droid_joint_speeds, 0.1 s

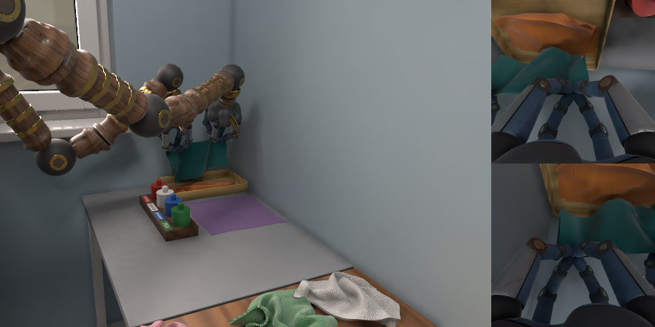R joints -23 54 2 51 22 -82 -100, 878 203 966, 20 51 -84, -57 76 33, 8, tips 0 -15 175, 13 -2 174, -1 12 174, -12 0 173. L joints -5 24 -5 104 -21 -116 30, 715 241 942, 24 32 -92, -80 -47 -37, 6, tips 0 14 175, 13 2 175, -1 -11 174, -12 0 176. Torso joints 394. Base. Camera -47 -1023 1341, 63 72 -30, 76 -65 3

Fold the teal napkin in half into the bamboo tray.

[0.01, 0.03, 0.00, -0.11, 0.01, 0.07, -0.04, 1.00, 0.000, 0.000, 0.000, 0.000, 0.000, 0.000, 0.000, 0.000, 0.000, 0.000, 0.000, 0.000, 0.00, 0.00, 0.00, 0.00, 0.00, 0.00, 0.00, 1.00, 0.000, 0.000, 0.000, 0.000, 0.000, 0.000, 0.000, 0.000, 0.000, 0.000, 0.000, 0.000, 0.000, 0.000, 0.000, 0.00]
